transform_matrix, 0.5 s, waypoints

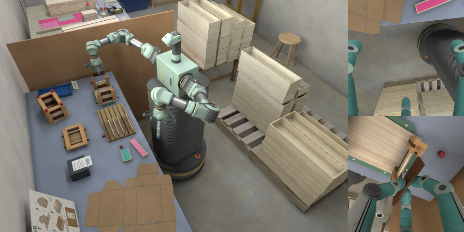R 412 -548 171, -1 -3 -100, -21 -98 4, 11, tips 0 -9 146, 13 8 147, -14 8 147. L 382 353 319, 0 0 -100, 24 -97 0, 142, tips 0 82 147, 71 -41 147, -71 -41 147. Base. Camera 911 1228 1444, -40 -57 -72, -82 58 0
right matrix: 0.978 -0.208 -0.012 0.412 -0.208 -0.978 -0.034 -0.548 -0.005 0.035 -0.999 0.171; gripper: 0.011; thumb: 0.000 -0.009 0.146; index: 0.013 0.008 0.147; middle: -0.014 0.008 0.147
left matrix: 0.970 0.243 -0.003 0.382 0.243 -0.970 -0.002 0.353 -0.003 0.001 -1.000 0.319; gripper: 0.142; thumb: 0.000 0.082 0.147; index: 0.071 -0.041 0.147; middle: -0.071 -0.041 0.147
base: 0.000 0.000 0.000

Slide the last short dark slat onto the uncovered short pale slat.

right matrix: 0.980 -0.201 -0.011 0.412 -0.201 -0.979 -0.039 -0.548 -0.003 0.040 -0.999 0.155; gripper: 0.000; thumb: 0.000 0.001 0.141; index: 0.011 0.001 0.145; middle: -0.012 0.002 0.145
left matrix: 0.970 0.243 -0.007 0.382 0.243 -0.970 -0.001 0.353 -0.007 -0.001 -1.000 0.319
